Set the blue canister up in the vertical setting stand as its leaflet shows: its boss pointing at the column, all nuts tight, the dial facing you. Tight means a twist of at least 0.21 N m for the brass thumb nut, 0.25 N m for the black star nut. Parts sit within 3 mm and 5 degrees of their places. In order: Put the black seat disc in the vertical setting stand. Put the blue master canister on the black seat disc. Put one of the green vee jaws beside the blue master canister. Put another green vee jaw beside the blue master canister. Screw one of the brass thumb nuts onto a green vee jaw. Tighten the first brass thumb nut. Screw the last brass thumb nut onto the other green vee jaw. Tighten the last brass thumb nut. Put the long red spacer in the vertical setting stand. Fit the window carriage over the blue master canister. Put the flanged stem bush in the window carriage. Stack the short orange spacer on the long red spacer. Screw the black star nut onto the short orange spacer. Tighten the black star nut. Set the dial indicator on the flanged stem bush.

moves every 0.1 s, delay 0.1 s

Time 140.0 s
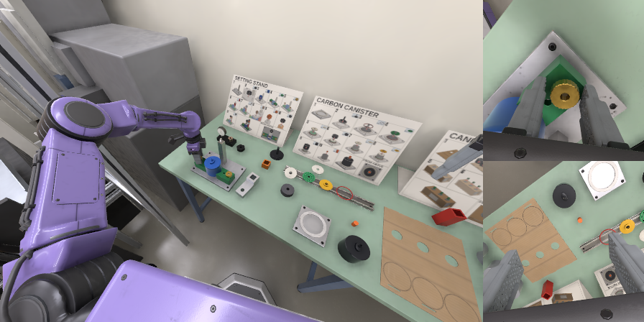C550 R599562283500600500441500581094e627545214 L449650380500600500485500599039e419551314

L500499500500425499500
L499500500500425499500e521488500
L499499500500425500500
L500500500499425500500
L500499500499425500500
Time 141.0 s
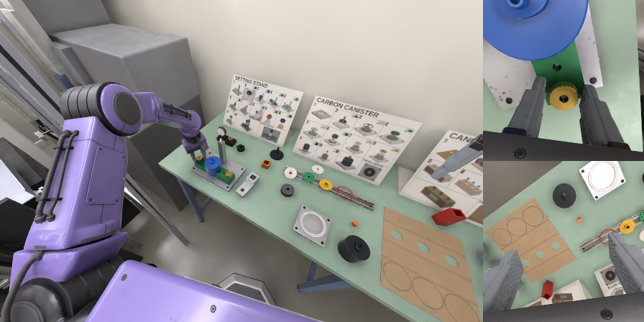C550 R599562283500600500441500581094e627545214 L449649380500600500421500439039e438542315

L500500500500430500500
L500500500500439499500
L500500500500455499500
L500500500500473500500
hold
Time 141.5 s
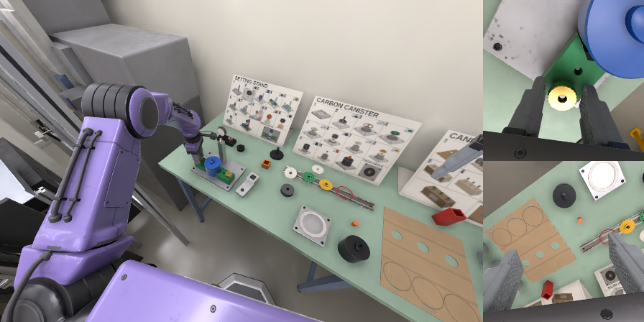C550 R599562283500600500441500581094e627545214 L449650380501600500494500400039e447542314

hold
hold
hold
L500499500501500500480
hold
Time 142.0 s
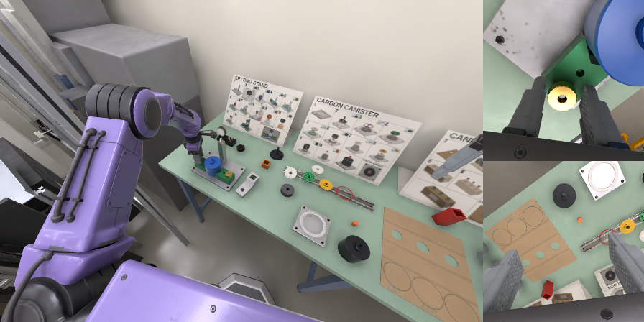C550 R599562283500600500441500581094e627545214 L449650380500600500501500400034e449542314

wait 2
L500499499500503500500
L500499499500514500500
L500500499500529500500
L500500499500547500500
L499500499500561500500
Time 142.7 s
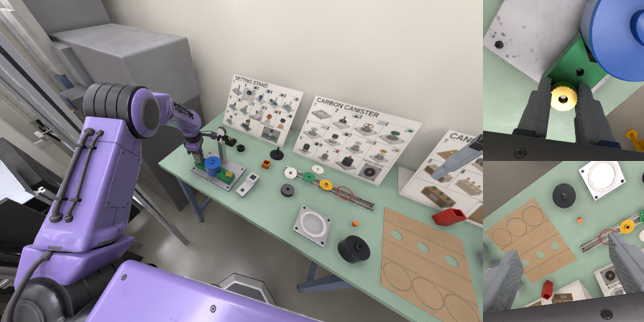C550 R599562283500600500441500581094e627545214 L449650380500600500489500401028e448542314

L499499499500570500500e473501501
L500499500500573500500
L500499500500574500500
L500499500500575500500
L500499500500575500500
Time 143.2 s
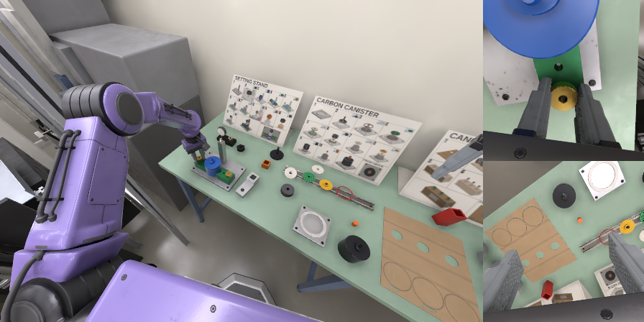C550 R599562283500600500441500581094e627545214 L449649380500600500414500449028e438542315

L500499500500575500500e472508500
L501499500501575500500
L501499500501575500500
L501499500501575500500
L501499500500574500500
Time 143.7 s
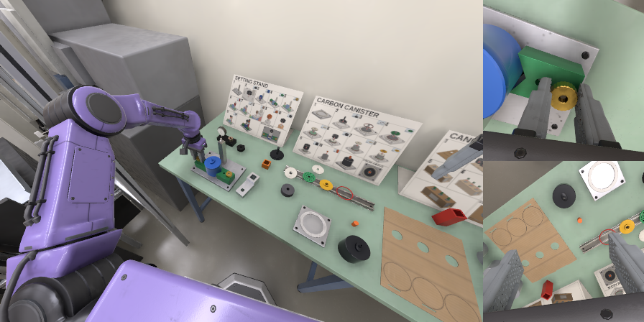C550 R599562283500600500441500581094e627545214 L449650380500600500413500549028e428545315

L502499500500574500500e476515499
L502499500501575500500
L502499500501575500500
L502499499501575500500
L502499499501575500500
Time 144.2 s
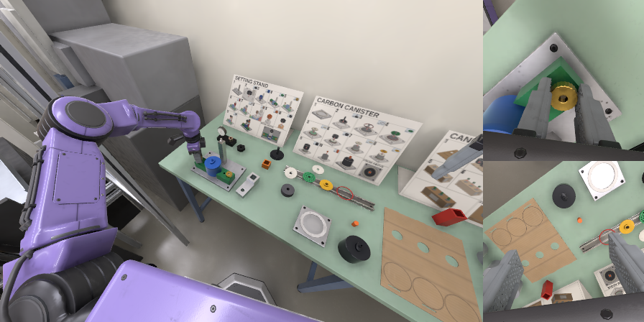C550 R599562283500600500441500581094e628545214 L449650380500600500498500600028e419551314

L502499499500575500500e483516498
L502499498500575500500
L502499498500575500500
L502499498500575500500
L502499498500575500500
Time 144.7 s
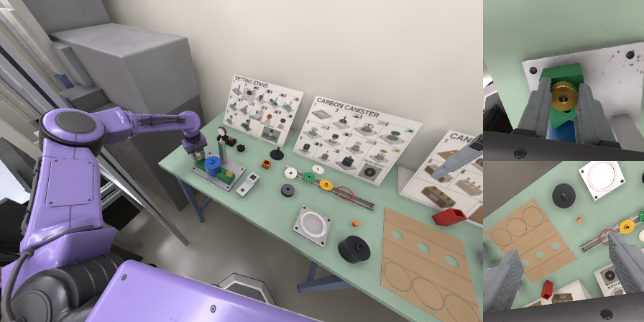C550 R599562283500600500441500581094e627545214 L449650380500600500585500553028e413557314

L501499498500575500500e488516498
L501499498500573500500
L501499498500565500500
L500499498500554500500
L500499498500536500500
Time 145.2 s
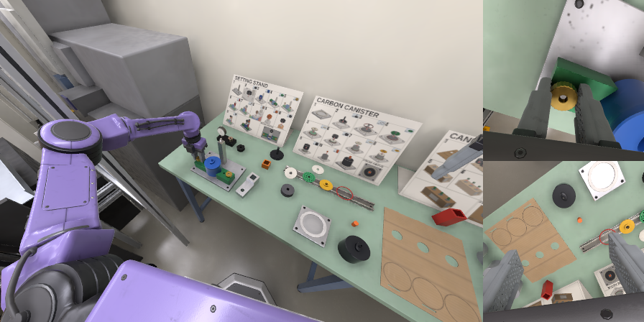C550 R599562283500600500441500581094e627545214 L449650380500600501590500456028e408563313

hold
L500499498500508500500
hold
hold
hold
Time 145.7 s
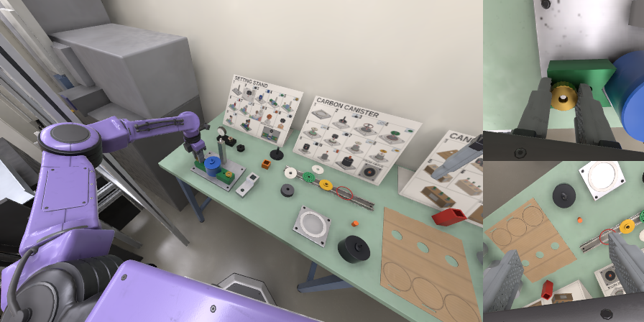C550 R599562283500600500441500581094e627546214 L449650380500600501571500430028e407564313

L500499498500499500511
hold
hold
hold
L500500500500493500500
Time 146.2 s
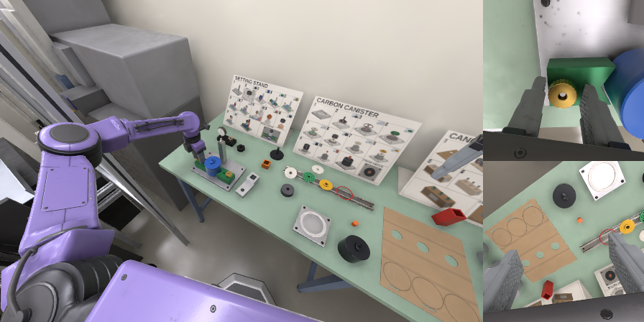C550 R599562283500600500441500581094e627546214 L449649380500600501571500430039e407564313

L500500500500480500500
L500500500500462500500
L500499499499445500500e505493501
L500500499499434500500
L500500500500428500500
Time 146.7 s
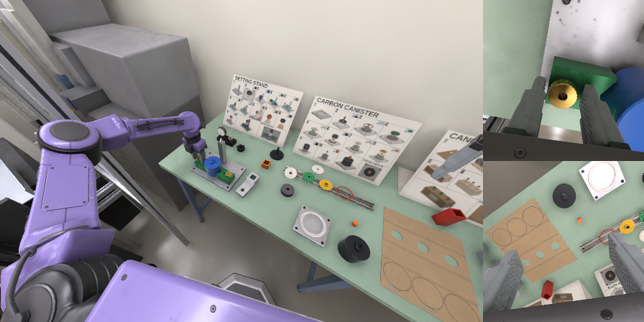C550 R599562283500600500441500581094e627546214 L449650380500600501591500458039e408562313

L500500500500426500500
L500500500500425500500
L500499500500425499500e511486501
L500499500500425500500
L500499500500425500500
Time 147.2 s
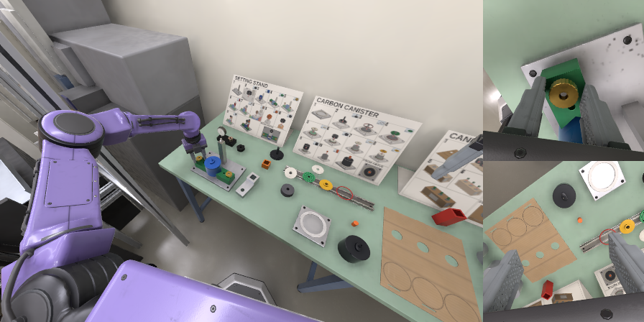C550 R599562283500600500441500581094e627545214 L449650380500600500584500555039e413557314

L500500500500425500500e515486502
L500499500500425500500
L500500500500425499500
L500499500500425499500
L500500500500425499500
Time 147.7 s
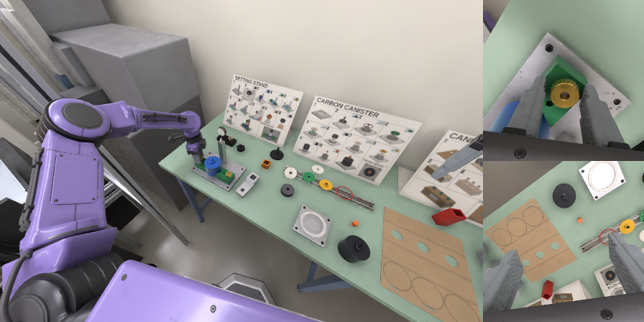C550 R599562283500600500441500581094e627545214 L449649380500600501495499600039e419551314

L500499500500426500500
L500500500499426500500e523489501
L500499500499425500500
L499500500500425499500
L499500501500425500500
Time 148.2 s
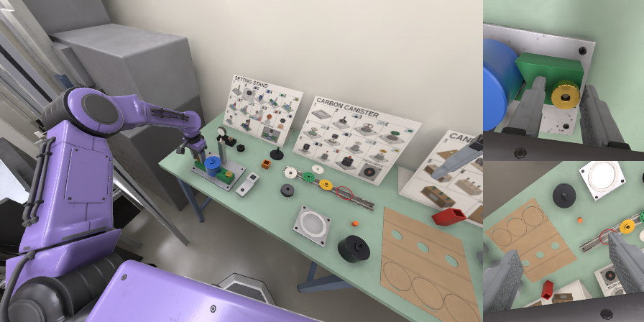C550 R599562283500600500441500581094e627545214 L449650380500600500411500547039e428546315

L499499501500425500500
L500499501500425500500
L500499500500426499500e523495499
L500500500500426499500
L500500500500426499500
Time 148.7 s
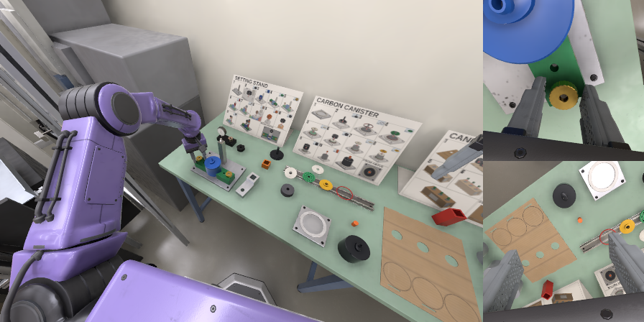C550 R599562283500600500441500581094e627545214 L449649380500600500415500447039e438542315

L500500500500430500500
L500500500500439500500
L500499500500455500500
L500499500500473500500
hold
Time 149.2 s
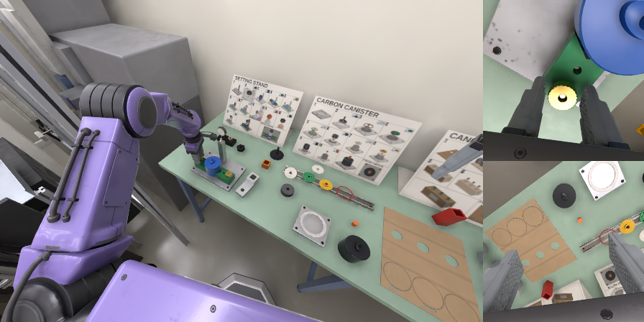C550 R599562283500600500441500581094e627545214 L449649380500600500490500400039e447542314

hold
L500500500
hold
L500500500500500500480
hold
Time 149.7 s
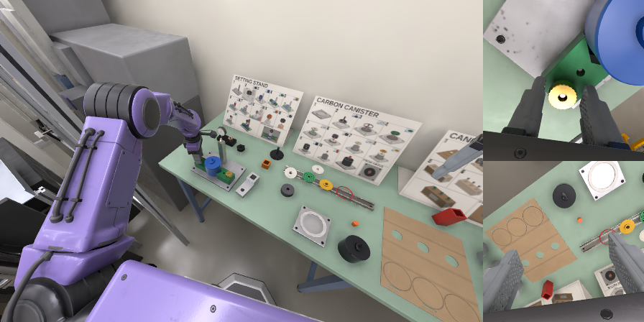C550 R599562283500600500441500581094e627545214 L449649380500600500501500400039e449542314

hold
L500500499
L500500499500503500500
L500500499500514500500
L500500499500529500500
L500500499500547500500
